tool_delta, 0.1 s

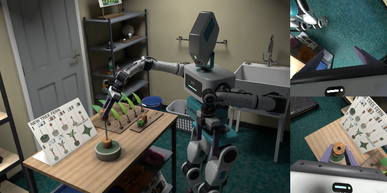R -284 775 1483, -51 85 -15, -28 0 96, 45. L 262 781 1131, 0 100 0, 35 0 -94, 128. Base. Camera 1069, -2 41 91, 100 4 0

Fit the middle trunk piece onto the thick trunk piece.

R495500509500500500491 L500500500 B500500500
